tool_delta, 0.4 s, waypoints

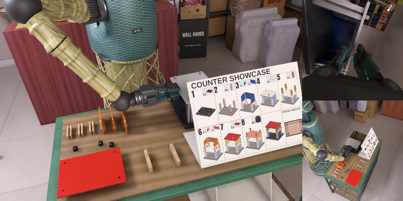R 57 578 922, 97 0 24, 0 -100 0, 18. Camera 1491, -4 56 83, 100 8 0

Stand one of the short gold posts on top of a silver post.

R499539476501500501500
